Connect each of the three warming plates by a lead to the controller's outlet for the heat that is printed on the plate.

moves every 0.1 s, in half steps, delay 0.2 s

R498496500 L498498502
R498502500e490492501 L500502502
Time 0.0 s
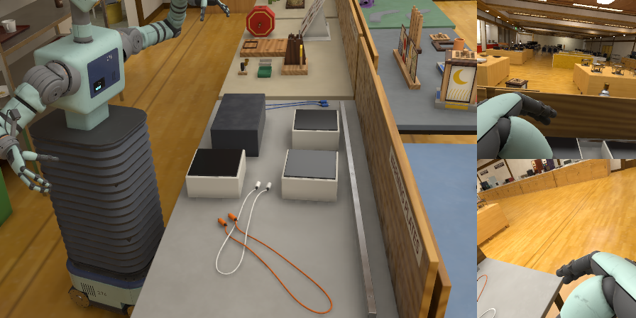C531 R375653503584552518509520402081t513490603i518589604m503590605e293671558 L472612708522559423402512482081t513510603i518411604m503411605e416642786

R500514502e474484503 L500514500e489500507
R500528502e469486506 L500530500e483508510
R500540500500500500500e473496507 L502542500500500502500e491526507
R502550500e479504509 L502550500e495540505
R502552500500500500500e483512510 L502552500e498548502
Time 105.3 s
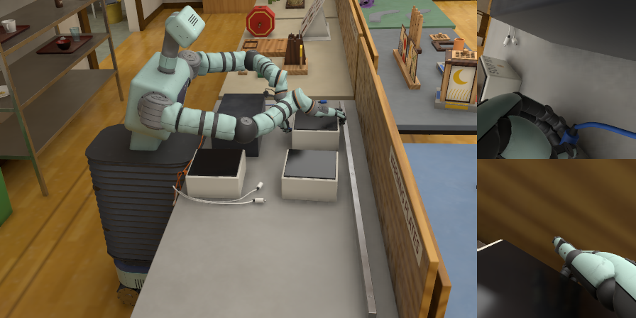C531 R582717674530592526594475479000t554581567i519572589m504572593e495686613 L540720678540591509524480595008t518470603i523448606m507450605e505677763

R496498500i500492498m500497500
R508498499i500491498 L502500502500496498500
R516498496i500490498 L498500502500490498500
R512496497i499492498 L496500500
L498500500t501470484i494519492m498516491
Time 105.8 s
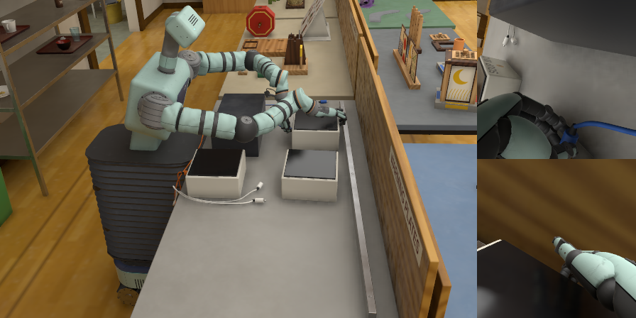C531 R583717674530592526595475479000t554581567i520568588m504570593e495685614 L540720678540591510523479595008t518469603i523448606m506450605e505677763

R498496500i500499499m500501500 Lt501489496i498507498m499506497
Ri500501500 Lt501500500i501500500m499500500
Lt501501500i502499500m499499500
Ri500502501 Lt500501500i501498500m500498500
Ri500502501 Lt500501500i500498500m500498500
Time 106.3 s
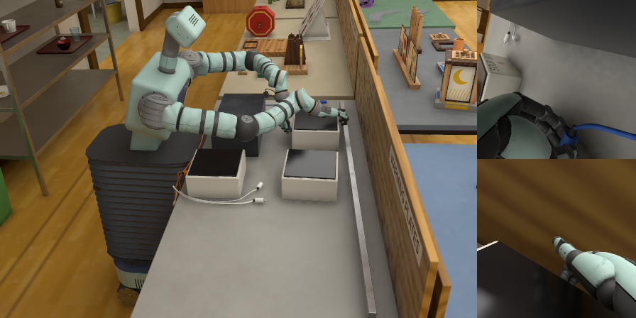C531 R585717674530592526595475479000t554581567i519564587m504571593e495685615 L540720678541591511521479595011t517472604i523447607m506449605e505676763

Ri500503501 Lt499505500i499494499m500494500
Lt497511500i498493499m500490500
Lt496509500i498495499m500492499
Lt497505501m499497500
L498494500i499500500
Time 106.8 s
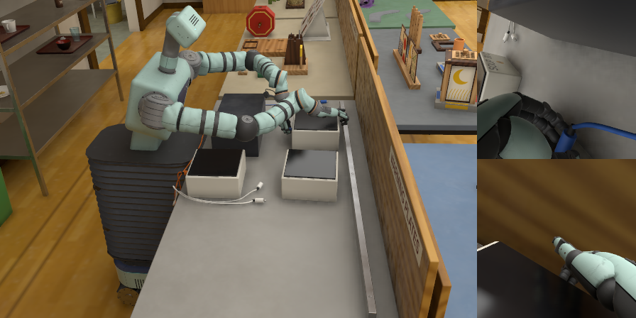C531 R585717674530592526594475479000t554581567i519567588m504571593e495685615 L540721678540591511521479595026t516479604i522440606m506440605e505676763

L496484500t499500500
L496470500m500501500
L497460504
L497456508t499500500
L497460510
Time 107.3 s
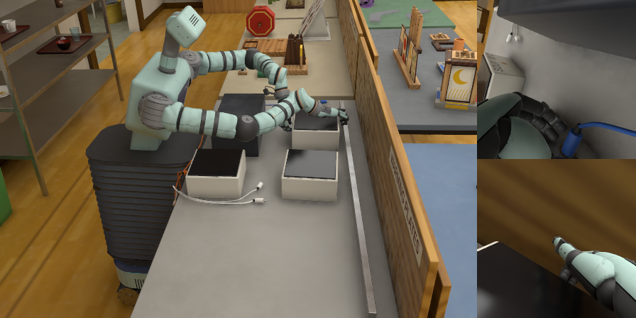C531 R585717674530592526594475479000t554581567i519567588m504571593e495685615 L540716679540591511521479595030t513482604i521439606m505440605e505675764

L499466510
L499478506
hold
hold
hold
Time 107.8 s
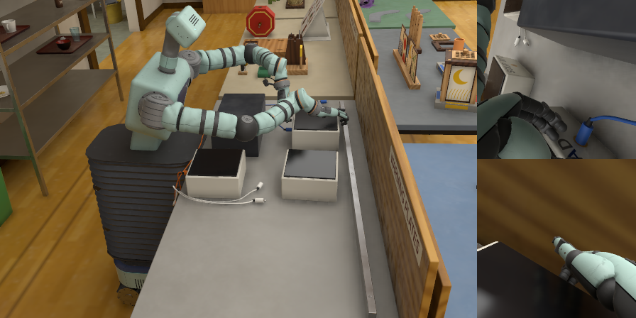C531 R585717674530592526594475479000t554581567i519567588m504571593e495685615 L540709681540591511521479595030t513482604i520439606m505440605e504669766

R500494498 L498480514494496499500
R504490498 L496460533485490496500
R504476500 L496442551477486491500
R502460498 L497432561472482489500
R497450494 L498430563472482489500
R490448487 L497432561474484489500
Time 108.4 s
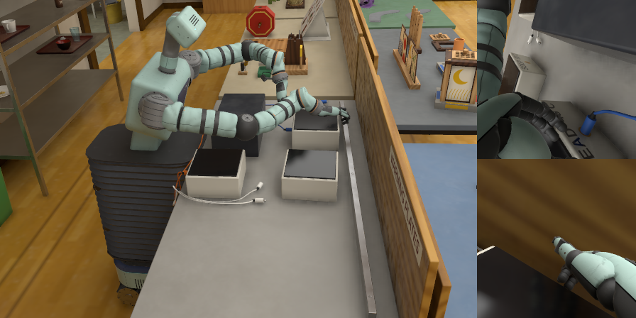C531 R586715674530592526595475479000t554581567i519567588m504571593e496683615 L540701688543590504514489598030t513482604i520439606m505440605e499667775

R472450467494498497500 L497430561474484487500
R455452445487496494500e493494424 L497430559476482487500
R445458434487496494500e487494415 L496440549483488490500
R443462433487496494500 L499454536491494495500
R441468429485496492500 L500474520
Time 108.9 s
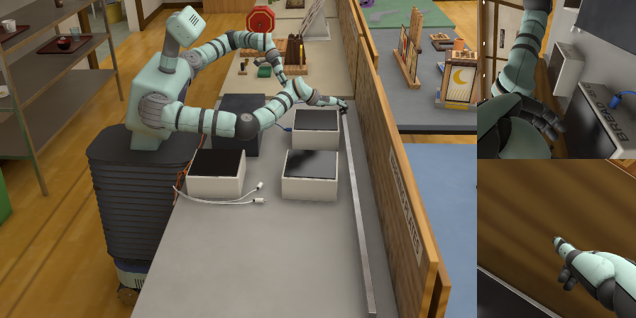C531 R581702667532592522594471482000t554581567i519567588m504571593e496680605 L540682705554584490497514599030t513482604i520439606m505440605e481660794

R438472425485496492500
R438476425485496494500 L498498498500500500500
R438476425485496494500e462486422
R436472423485496492500e454480421
R434472422485496492500
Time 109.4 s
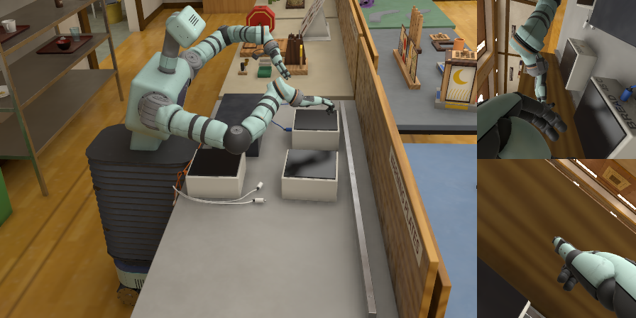C531 R566694647539591511592462490000t554581567i519567588m504571593e488679582 L540676710556582488495518598030t513482604i520439606m505440605e475657797

R436472423485496492500
R438476425485496492500
R438476423485496492500
R436474421485496492500
R439474427487496492500
